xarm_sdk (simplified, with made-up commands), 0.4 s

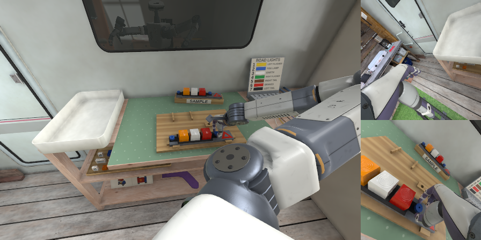R 204 -613 55, 1 -1 -100, 63 -78 1, 16, tips 12 26 124, 19 69 125, 7 45 70, -10 41 62, -21 41 56. L 625 2 258, 0 0 -100, -100 0 0, 96, tips 15 12 123, 21 -106 124, 4 -106 125, -13 -107 122, -28 -104 102. Base. Head -59 39. Camera 95 -73 552, 40 -67 -63, -86 -52 0
right.set_servo_cartesian([203.6, -613.0, 54.6, 179.3, 0.1, 38.8])
right.set_gripper_position(141)
right.move_thumb(11.9, 25.7, 124.3)
right.move_index(18.8, 68.6, 125.3)
right.move_middle(6.7, 44.8, 69.7)
right.move_ring(-10.1, 41.3, 62.3)
right.move_little(-21.5, 40.5, 56.4)
left.set_servo_cartesian([625.1, 2.2, 257.9, 180.0, 0.0, -90.0])
left.set_gripper_position(850)
left.move_thumb(15.1, 12.0, 123.1)
left.move_index(21.1, -105.7, 124.2)
left.move_middle(4.0, -106.2, 125.3)
left.move_ring(-12.5, -106.9, 121.6)
left.move_little(-28.1, -104.4, 102.2)
base.move(0.0, 0.0, 0.0)
head.move(-58.8, 38.7)

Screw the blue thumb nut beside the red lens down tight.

right.set_servo_cartesian([203.5, -613.1, 54.8, 179.3, 0.1, 38.8])
right.set_gripper_position(0)
right.move_thumb(3.4, 38.7, 123.5)
right.move_index(27.1, 55.4, 123.4)
right.move_middle(6.7, 44.7, 68.8)
right.move_ring(-10.2, 41.3, 61.9)
right.move_little(-21.4, 40.6, 56.0)
left.set_servo_cartesian([625.0, 2.2, 257.9, 180.0, 0.0, -90.0])
base.move(0.0, 0.1, 0.0)
